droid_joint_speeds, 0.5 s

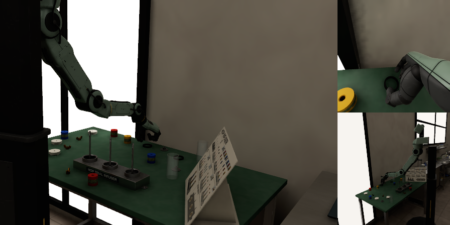R joints 15 32 48 -12 -40 49, 791 -189 34, 27 21 -94, 63 -78 0, 36, tips 20 18 136, 20 94 137, 8 52 90, -13 48 79. Torso joints 766. Base. Camera -1078 -795 660, 94 25 -23, 27 -96 5

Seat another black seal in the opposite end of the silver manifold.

[0.00, 0.09, -0.33, -0.07, 0.23, 0.09, 0.68, 0.000, 0.000, 0.000, 0.000, 0.000, 0.000, 0.000, 0.000, 0.000, 0.000, 0.000, 0.000, 0.000, 0.000, 0.000, 0.000]
